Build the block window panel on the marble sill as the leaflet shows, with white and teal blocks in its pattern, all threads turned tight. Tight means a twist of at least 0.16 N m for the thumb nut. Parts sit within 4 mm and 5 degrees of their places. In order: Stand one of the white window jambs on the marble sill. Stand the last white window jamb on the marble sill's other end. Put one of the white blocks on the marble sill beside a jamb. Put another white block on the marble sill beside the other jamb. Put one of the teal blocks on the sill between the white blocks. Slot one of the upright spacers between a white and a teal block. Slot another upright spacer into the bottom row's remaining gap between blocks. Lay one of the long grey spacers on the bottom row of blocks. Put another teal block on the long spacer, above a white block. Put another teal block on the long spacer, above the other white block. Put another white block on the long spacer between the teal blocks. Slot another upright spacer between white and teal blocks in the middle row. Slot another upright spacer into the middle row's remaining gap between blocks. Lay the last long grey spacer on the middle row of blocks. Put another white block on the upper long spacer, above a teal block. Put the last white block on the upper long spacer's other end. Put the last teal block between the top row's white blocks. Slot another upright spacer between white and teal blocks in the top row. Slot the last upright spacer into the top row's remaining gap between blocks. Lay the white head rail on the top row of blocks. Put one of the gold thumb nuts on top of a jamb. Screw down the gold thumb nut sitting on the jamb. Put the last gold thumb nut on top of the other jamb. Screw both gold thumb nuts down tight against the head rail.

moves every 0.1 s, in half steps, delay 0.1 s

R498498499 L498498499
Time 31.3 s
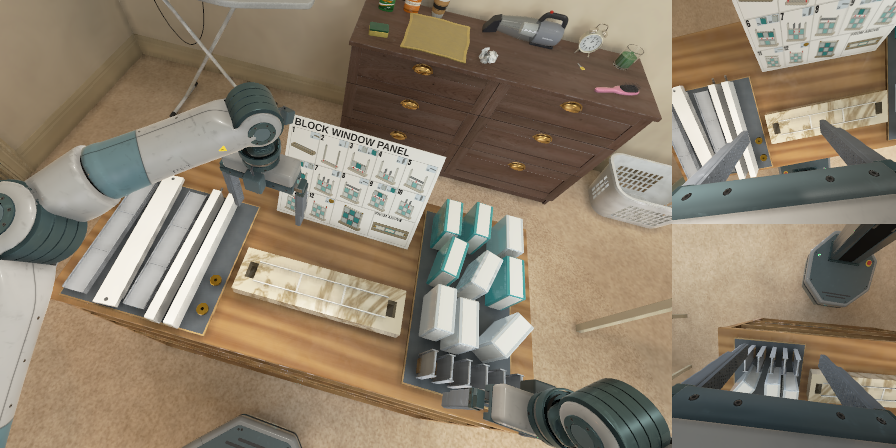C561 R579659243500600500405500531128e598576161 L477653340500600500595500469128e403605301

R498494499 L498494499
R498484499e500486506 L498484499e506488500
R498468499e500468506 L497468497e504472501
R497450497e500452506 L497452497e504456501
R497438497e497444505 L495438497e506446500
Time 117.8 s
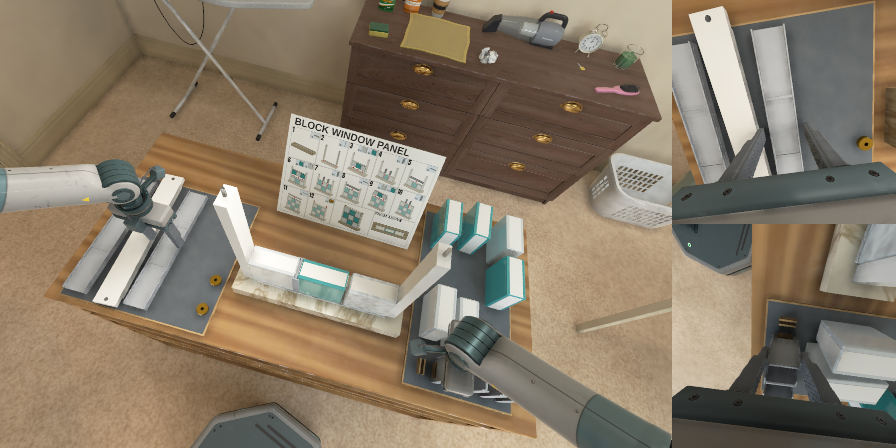C561 R583698264523597494526500596056e608589207 L403708345500600500597500474069e341604299

R501498497500500500490
R501494497
R501478497
R501454497
R501422497
R499396496
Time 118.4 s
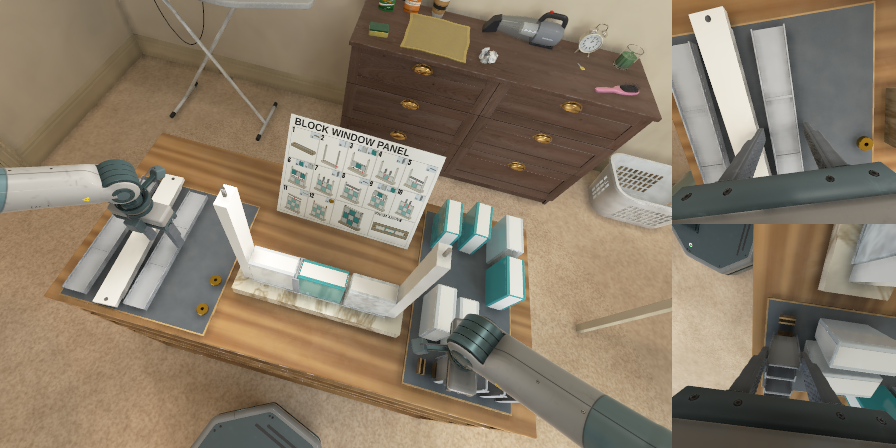C561 R583694265523597494526500596056e608588207 L403708345500600500597500474069e341604299

R499376496e496426476
R498366497e492420477
R479366502e484420487
R459374507e475428502
R426402518e460440534
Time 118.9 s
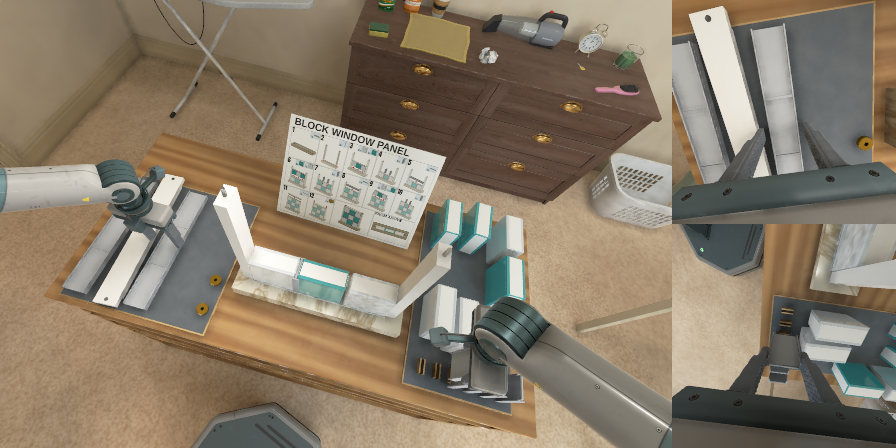C561 R581667265523597494526500596056e608572201 L403708345500600500597500474069e341604299

R399428528e447454561
R378454537500498500500e434466582
R370468539e427474589
R368476539
R368478539
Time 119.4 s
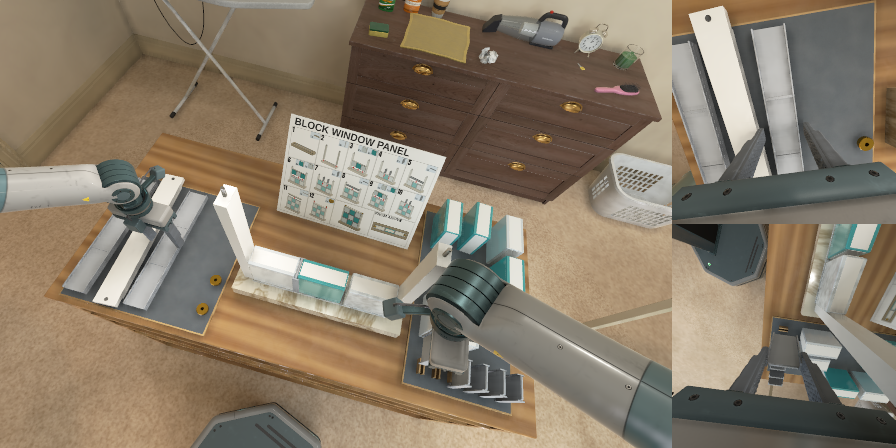C561 R558654272524597494526500597056e596561213 L403708345500600500597500474069e341604299

R370478542
R375480551
R392486569e405504584
R412492589e404512580
R440500606
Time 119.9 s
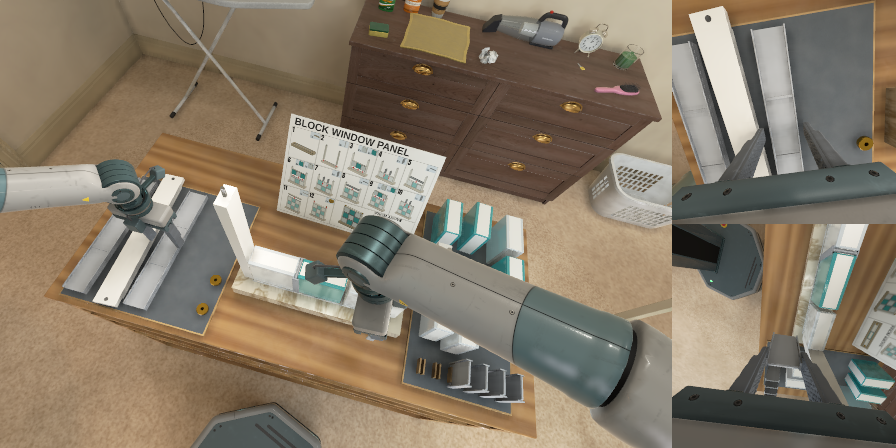C561 R531650284524597494526500597056e577559231 L403708345500600500597500474069e341604299

R463504615
R480514609
R489524593
R496534560
R500536529
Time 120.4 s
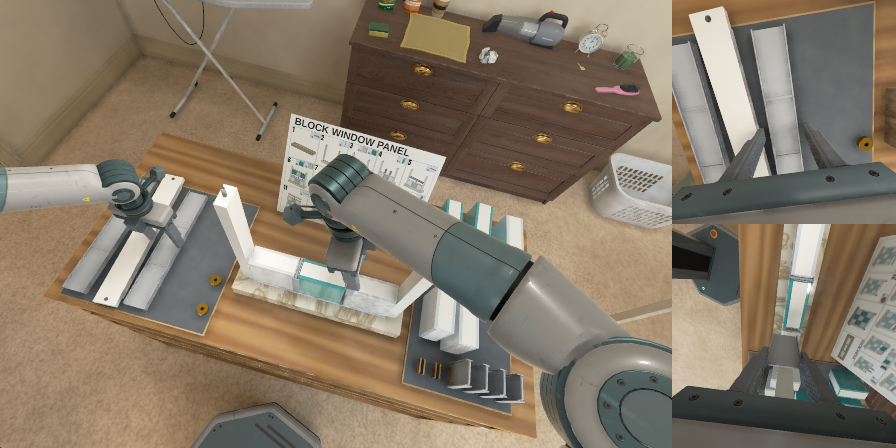C561 R524653307523597493526501597056e561566245 L403708345500600500597500474069e341604299

R504526507
R503512498
hold
hold
hold
R502504496 L499514496
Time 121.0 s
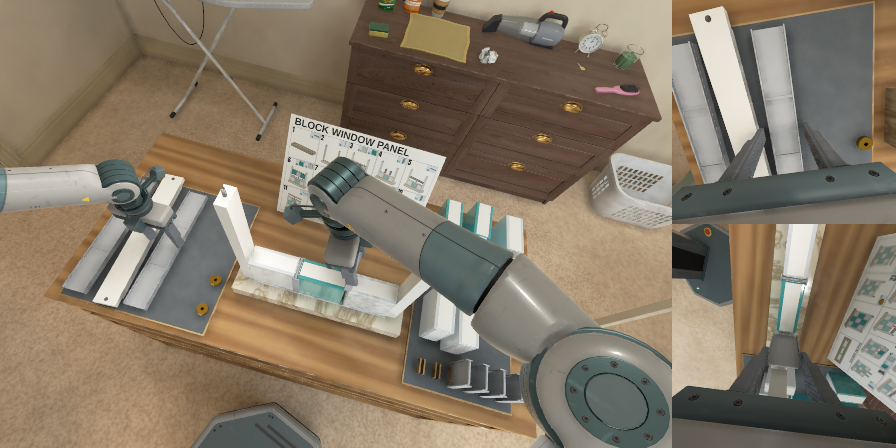C561 R524658310523597494526500597056e559570248 L403708345500600500597500474069e341604299

R502512496499500498500 L498530494
R502518496 L497544492
R502520499 L499542496501500502500
R501520497 L499530496
R501520497
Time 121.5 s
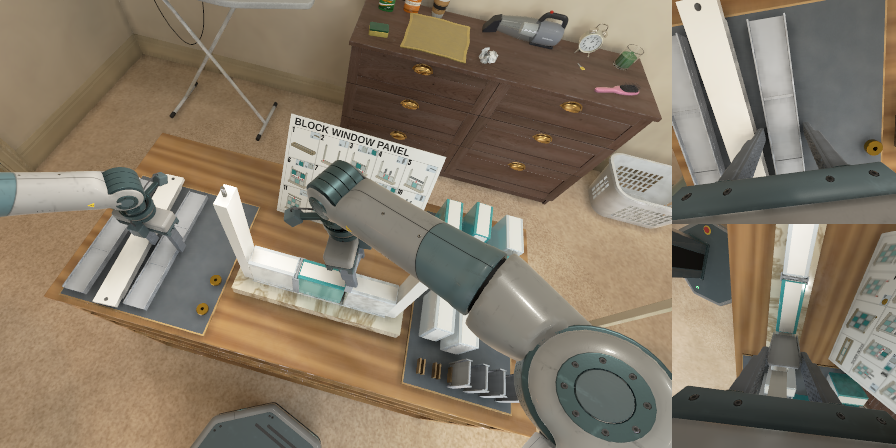C561 R524660310524597494526500597056e558572249 L402715345500600500597500474069e343605300

R501528494
R499538496
R499552496
R501562497
R501568497
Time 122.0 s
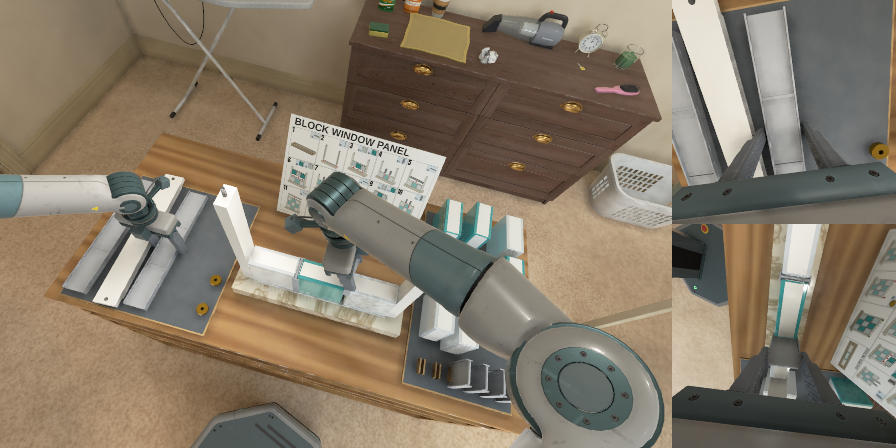C561 R524668310524597494526500597056e558577250 L402717345500600500597500474069e343606301

R501568497
R501568497e490544514
R502566496e490540511
R501556497
R501546497
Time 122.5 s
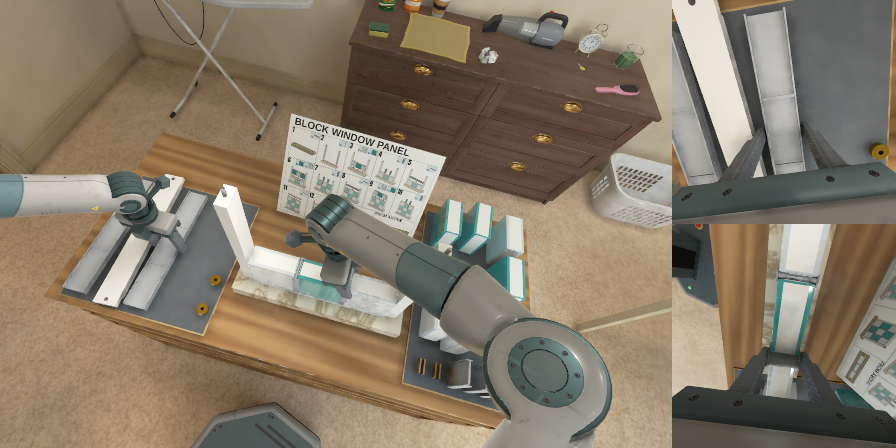C561 R524683310524597493526500597056e558585252 L402717345500600500597500474069e343606301

R501526497
hold
hold
hold
hold
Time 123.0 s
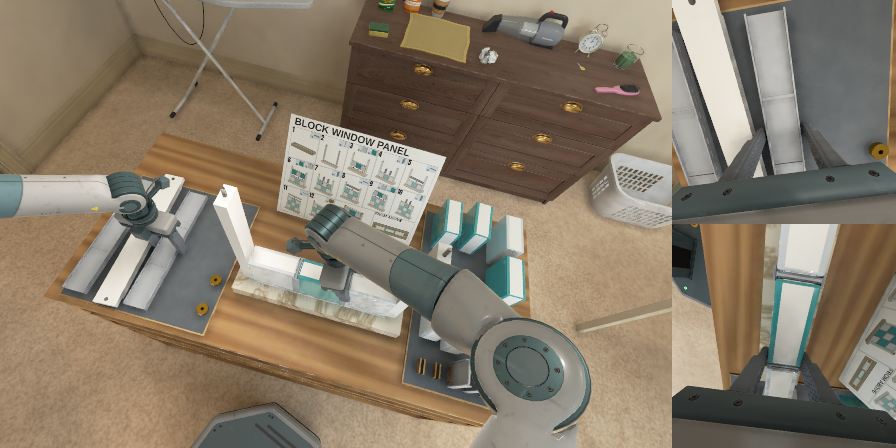C561 R524689310524597494526500597056e557589253 L402717345500600500597500474069e343606301

hold
R501502497500500500511 L502498499500500500460
L502498499500500500460
L501498497500500500460
L501496497500500500490
R501494494 L501496497500500500490
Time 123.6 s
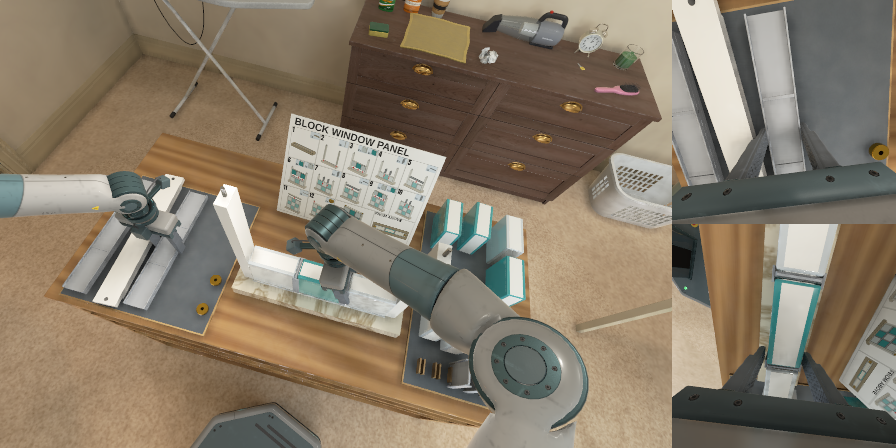C561 R524689310524597494526500597067e557589253 L403717345500600500597500475057e343606301

R501476494 L501496497500500500490
R501454494 L501494497
R501424497 L501476497
R501406490501502502500 L499454496500498500500
R506416455505512504500 L497428495500490500500
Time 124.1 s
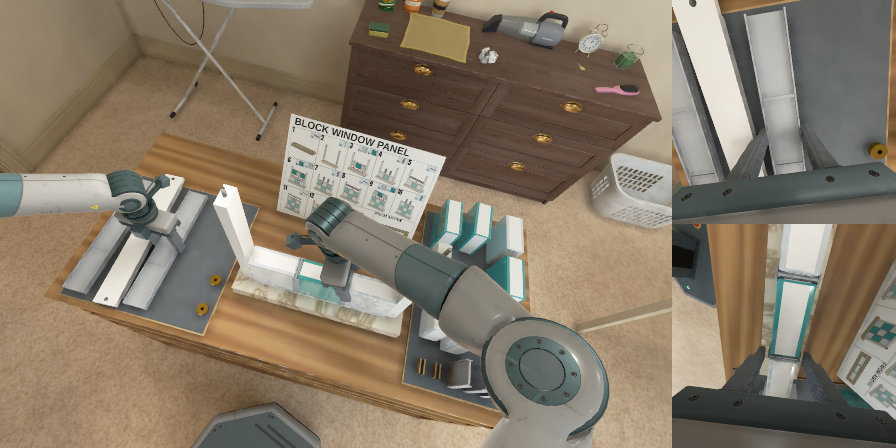C561 R524681310524597494526500597067e558585252 L403715345500600500597500474057e343606301

R514440412512524507500 L493414490500480500500
R525468381515534509500 L491416487500468500500
R534482373517538511500 L490426485500460500500
R549490382518540512500e603466416 L487438484500456500500
R569496397518542512500e603472406 L487446484500454500500
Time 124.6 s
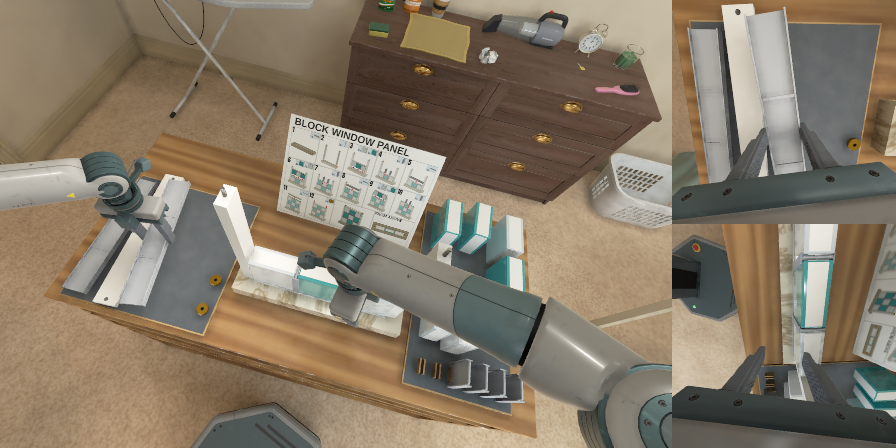C561 R528671291518598499544492589067e573572241 L401699343500600500600500494057e337604295

R593502420518542512500 L487448484500454500500
R611504439518540512500 L490448481501454502500
R623506455517540511500 L496446479501454502500
R630506465517540511500e591518388 L500448474501454502500
R633508477517540511500e581522390 L508450468501454502500
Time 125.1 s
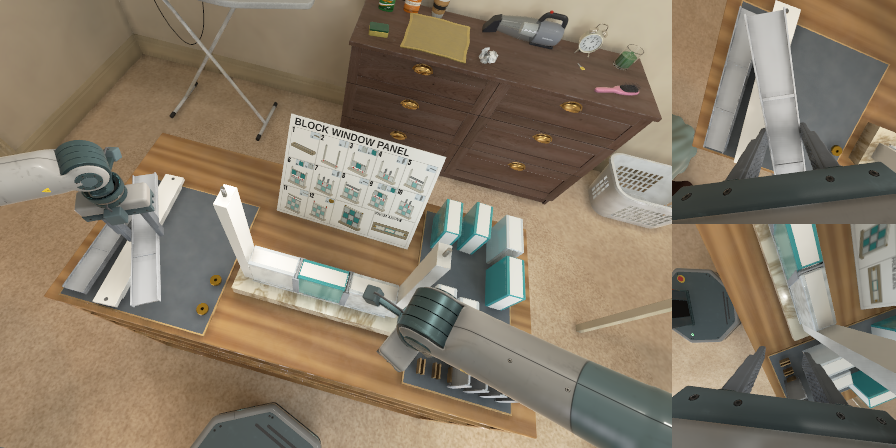C561 R550671276511599509570486570067e596569218 L399688340499600501596500529057e332604289

R633508492518540510500e569526397 L513450465501454502500
R630506513519540511500e554532414 L521452460502454503500
R628506531518540510500 L527452454502454503500
R623506553518540510500 L537454447505456504500
R617506569518540510500 L544454443505456504500
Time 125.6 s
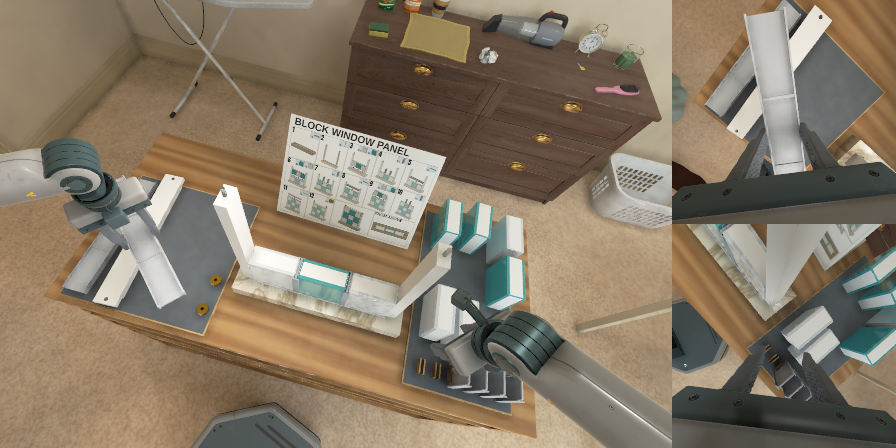C561 R578673278507598519588485544067e611575196 L402678332497600502580501560057e331603287

R614504579518540510500e509536499 L552458437504456507500
R611504582518538510500e503536512 L558458431504454507500
R611502585520538508500e499534520 L564458427504454507500
R611502585520538508500e496538527 L569458426504454507500
R611502585520538508500e491540534 L579458424504456507500e579458577
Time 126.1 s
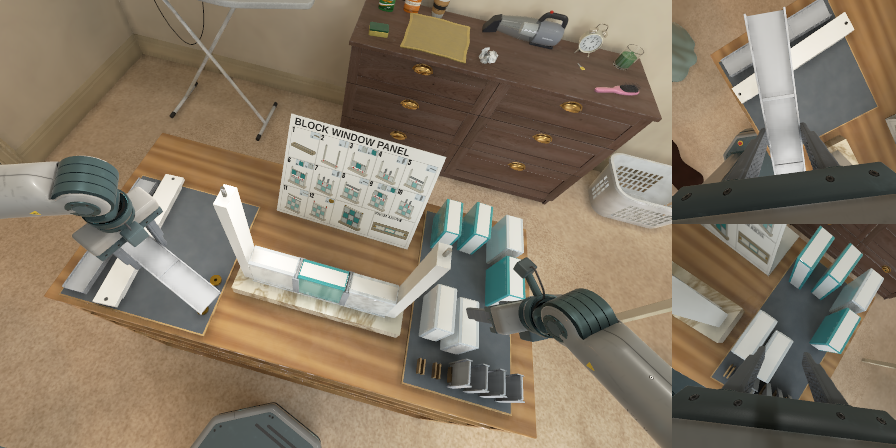C561 R603675295506595530598489515067e613583195 L414669318491600504555501584057e336601294

R611502585520538508500 L588460423505458508500e604446590
R609504586520538508500 L600464427505464508500
R608504585520538508500 L611468432504470509500
R597510575517534508500 L619476441503478508500
R582520563515530505500 L626484448501486509500e686448584
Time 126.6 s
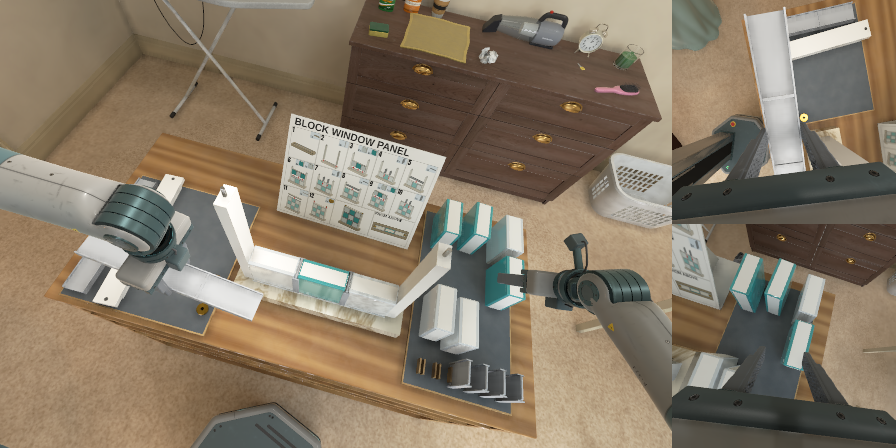C561 R627676314509591540599497485067e611592203 L435662303483598505529500596057e359590312

R552530543511520502500 L628490454501494509500e693454567
R523536521 L630492458501498509500e694460552
R504526507 L630494461503500508500e692472534
R497512499 L631494462503500508500e683478521
L630494465503500508500e673484509
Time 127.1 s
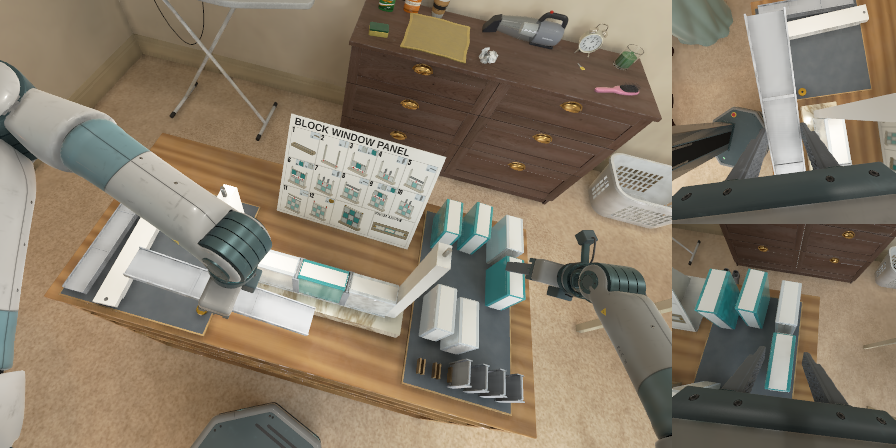C561 R636682321512589544597500474067e607601210 L462660295476597506525500597057e400580326

L627494472502500506500e661486495
L623498484
L619500499501502502500
L608502511
L594502520
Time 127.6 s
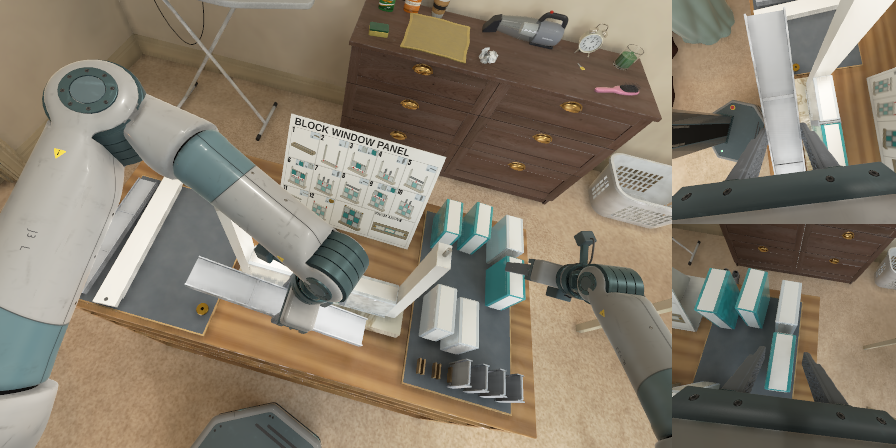C561 R636683321512589544597500474067e607601210 L490660291471595507525501597057e434578326

L573500519502500499500
L553500515
L530498509
hold
hold
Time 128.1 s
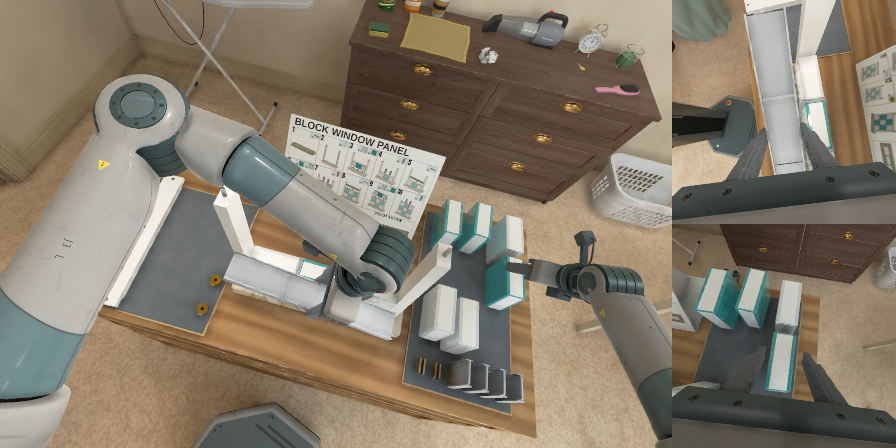C561 R636683321512589544597500474067e607601210 L503661294471595507525500597057e447579323

hold
hold
L497498499
L496500501
R494496499
hold
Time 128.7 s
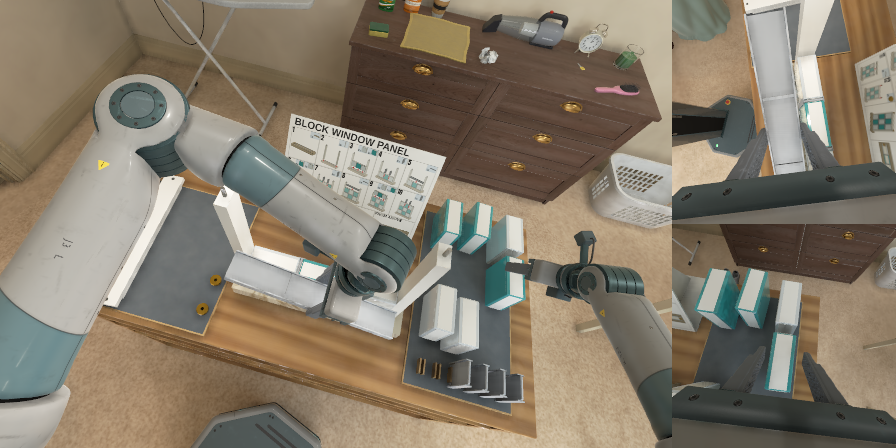C561 R636683321512589544597500474067e607601210 L503661294471595508526500597057e447579323

L496498501
hold
hold
hold
Le507490496
